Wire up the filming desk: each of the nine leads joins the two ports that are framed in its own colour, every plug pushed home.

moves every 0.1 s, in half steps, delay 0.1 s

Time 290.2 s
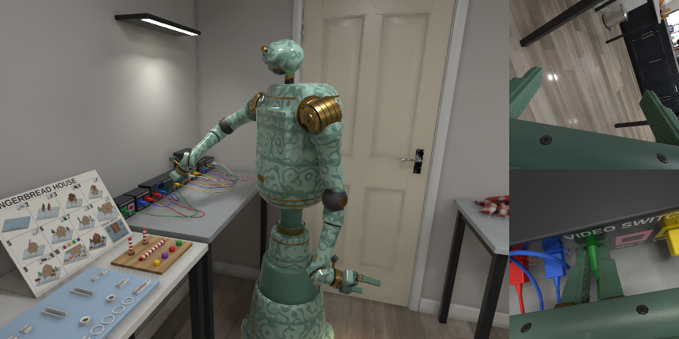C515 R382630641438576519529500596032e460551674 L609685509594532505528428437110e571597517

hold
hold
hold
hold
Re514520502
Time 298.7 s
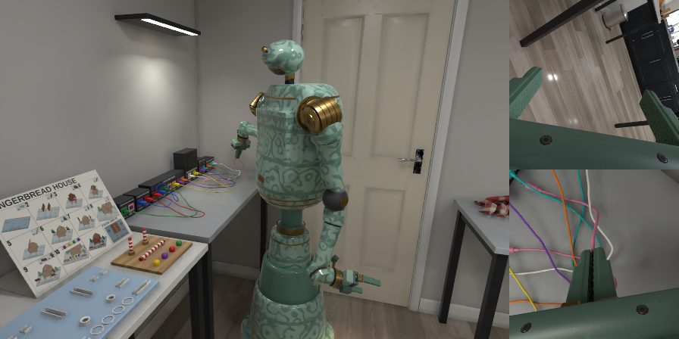C515 R467605731473590535583503556002e541571670 L609685509594532505528428437110e571597517

R447396504518498515500e484482526
R463388503518496515500e492478525
R482384501516496515500e501474522
R496382501514496514500e507470519
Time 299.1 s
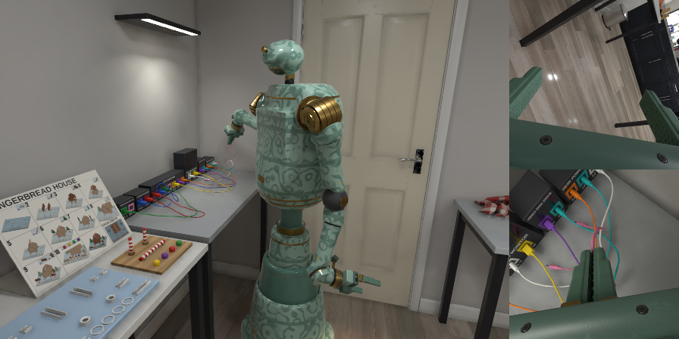C515 R456582731463580546581504558002e537567676 L609685509594532505528428437110e571597517

R498382502514496514500e497476518
R499384504514496512500e481488517
R499396504512498512500e481484519
R499410504511498510500e491476521
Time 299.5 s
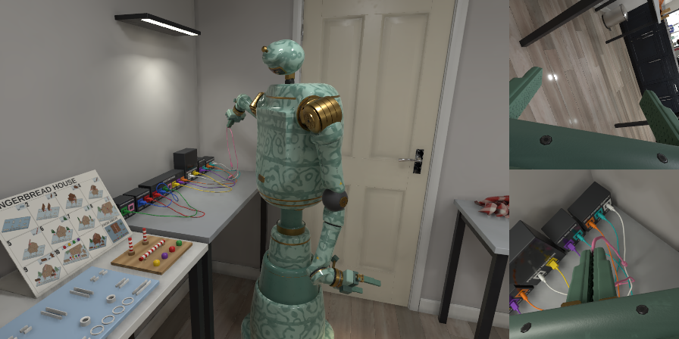C515 R456556732453571553579507561002e536562680 L609685509594532505528428437110e571597517

R499418504511498508500e487478520
R500426502509498507500e471490518
R500434502507500507500e473492516
R499440504507500507500
